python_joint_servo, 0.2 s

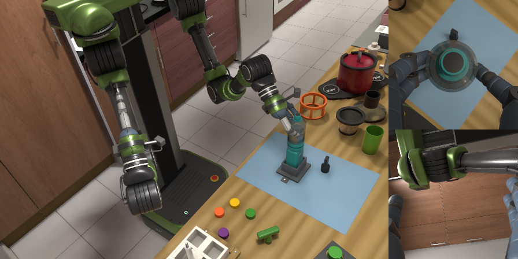R joints 35 32 95 -4 104 2, 336 -390 1186, -81 58 -2, -3 -8 -100, 126, tips 0 -75 146, 12 74 147, -12 74 147. L joints -26 32 106 0 -88 134, 660 6 981, 47 28 -84, 50 -87 -1, 48, tips 0 32 145, 12 -34 147, -12 -34 146. Torso joints 497. Base. Camera 976 -772 1745, -53 53 -66, 79 60 -15
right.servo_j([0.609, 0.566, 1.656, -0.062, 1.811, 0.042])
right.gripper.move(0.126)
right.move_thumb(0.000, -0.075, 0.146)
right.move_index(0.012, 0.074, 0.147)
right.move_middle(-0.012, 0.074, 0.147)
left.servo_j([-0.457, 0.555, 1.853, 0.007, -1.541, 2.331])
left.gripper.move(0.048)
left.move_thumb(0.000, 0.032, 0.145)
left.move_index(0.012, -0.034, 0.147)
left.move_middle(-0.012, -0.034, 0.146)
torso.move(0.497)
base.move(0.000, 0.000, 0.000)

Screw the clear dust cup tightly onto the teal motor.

right.servo_j([0.609, 0.568, 1.653, -0.062, 1.812, 0.042])
left.servo_j([-0.329, 0.522, 1.902, 0.437, -1.634, 1.968])
left.gripper.move(0.034)
left.move_thumb(0.000, -0.001, 0.132)
left.move_index(0.012, -0.003, 0.137)
left.move_middle(-0.012, -0.004, 0.137)
